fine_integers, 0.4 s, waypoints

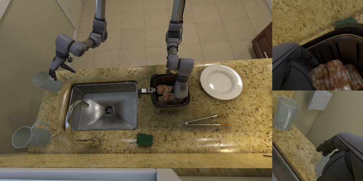R 572 -421 1120, 17 -3 -99, 55 -83 12, 96, tips 15 -12 123, 26 105 124, 5 106 125, -16 106 122, -40 102 103. L 593 257 1003, 5 -21 -98, -97 -22 0, 25, tips 15 -18 124, 23 -73 125, 5 -44 69, -11 -40 61, -27 -38 55. Base. Camera 876 148 1786, -35 -15 -92, -16 98 -9
57249,-42084,112016,29227,8887,2300,9600,1503,-1205,12306,2592,10542,12444,500,10633,12532,-1610,10619,12174,-3972,10202,10318,59338,25723,100350,23465,-18705,2547,2539,1453,-1798,12426,2284,-7307,12502,500,-4366,6862,-1143,-4026,6090,-2714,-3765,5492,0,0,0

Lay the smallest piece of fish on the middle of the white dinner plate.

57273,-42080,112029,29226,8886,2303,9600,1499,-1201,12307,2591,10539,12445,500,10631,12533,-1610,10615,12175,-3972,10200,10320,59002,25506,108820,23453,-18703,2540,1102,1522,-2337,12408,2280,-6821,12520,500,-4369,6466,-1142,-4077,5826,-2714,-3864,5267,3,6,0
